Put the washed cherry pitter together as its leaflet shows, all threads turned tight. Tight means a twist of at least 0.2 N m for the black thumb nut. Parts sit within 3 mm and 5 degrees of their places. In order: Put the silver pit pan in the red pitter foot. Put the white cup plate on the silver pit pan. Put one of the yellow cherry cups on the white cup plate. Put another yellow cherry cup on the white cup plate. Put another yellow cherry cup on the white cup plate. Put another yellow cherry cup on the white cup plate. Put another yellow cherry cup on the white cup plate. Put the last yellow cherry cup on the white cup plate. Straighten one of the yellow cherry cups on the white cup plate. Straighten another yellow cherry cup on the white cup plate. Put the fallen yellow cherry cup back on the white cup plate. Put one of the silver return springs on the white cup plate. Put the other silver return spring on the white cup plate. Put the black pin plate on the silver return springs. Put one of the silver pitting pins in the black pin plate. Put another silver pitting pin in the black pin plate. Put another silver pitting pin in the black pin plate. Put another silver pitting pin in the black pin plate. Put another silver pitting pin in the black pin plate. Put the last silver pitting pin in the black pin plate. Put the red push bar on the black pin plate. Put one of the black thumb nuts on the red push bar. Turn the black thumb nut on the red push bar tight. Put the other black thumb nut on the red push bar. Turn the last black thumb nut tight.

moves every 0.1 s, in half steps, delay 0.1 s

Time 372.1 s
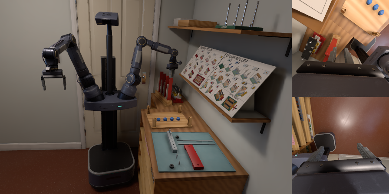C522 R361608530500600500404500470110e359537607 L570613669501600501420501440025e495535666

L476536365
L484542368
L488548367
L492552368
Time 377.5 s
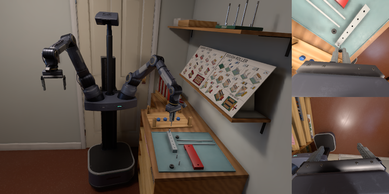C522 R361608530500600500404500470110e358537607 L560655539500600500420500440012e528562602

L508446626
L508446632
L508448632
L510448632
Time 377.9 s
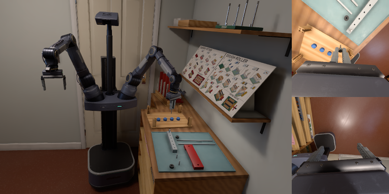C522 R361608530500600500404500470110e358537607 L562643564500600500420500440012e525548623

L509448630
L509448630
L508446634
L508448632
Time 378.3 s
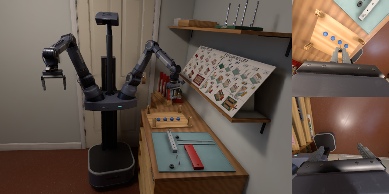C522 R361608530500600500404500470110e359537607 L565631595500600500420500440012e514538649

L507448630
L510446633
L510448632
L510448632
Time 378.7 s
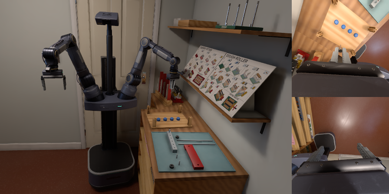C522 R361608530500600500404500470110e359537607 L567620622500600500420500440012e502536663

L508448628
L508446632
L510448632
L511450629
